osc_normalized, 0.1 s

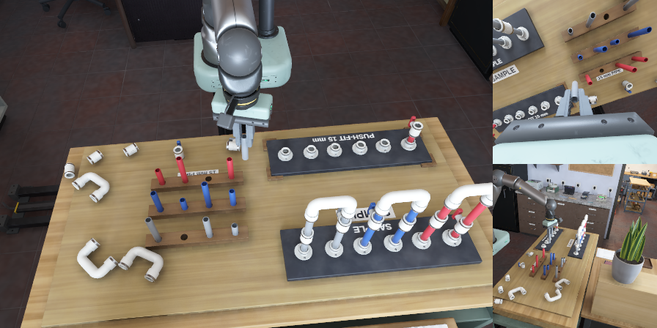R 563 30 210, 0 0 -100, -29 -96 0, 13. Base. Camera 1077 13 803, -60 2 -80, 8 100 -4

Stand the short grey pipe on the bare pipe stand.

[-0.093, 0.116, -0.006, -0.001, 0.012, -0.037, 1.00, 0.000, 0.000, 0.000]
